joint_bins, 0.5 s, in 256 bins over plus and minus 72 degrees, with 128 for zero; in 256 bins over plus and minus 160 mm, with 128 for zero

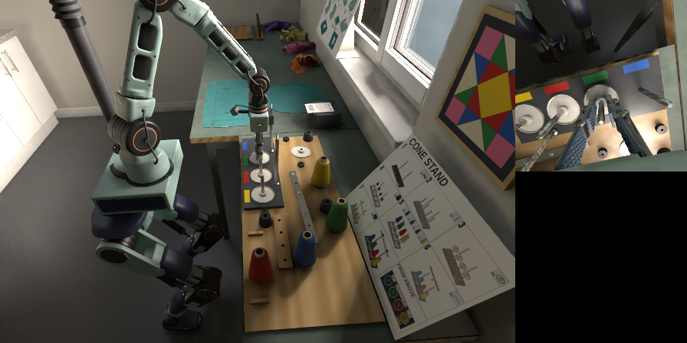R joints -45 21 -28 124 16 39 7, 386 139 60, -2 0 -100, 0 100 0, 22. Torso joints 276. Base. Camera 352 -696 727, 2 74 -67, 100 -6 -3

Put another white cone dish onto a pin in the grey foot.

129 130 129 128 129 126 127 24 128 128 128 128
